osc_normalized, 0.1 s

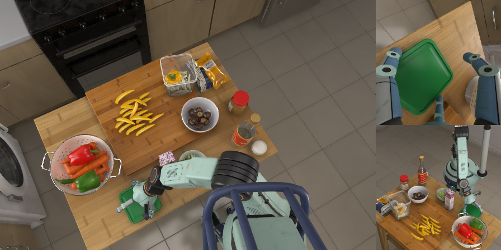R 282 407 42, -1 56 -83, 86 42 27, 140, tips 0 -85 146, 55 32 149, -73 46 145. Camera 112 319 1294, 27 -20 -94, -48 -88 4

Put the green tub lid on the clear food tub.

[0.004, 0.001, 0.083, 0.000, 0.000, 0.000, -0.76, 0.000, 0.000, 0.000, 0.000, 0.000, 0.000, 0.000, 0.000, 0.000]
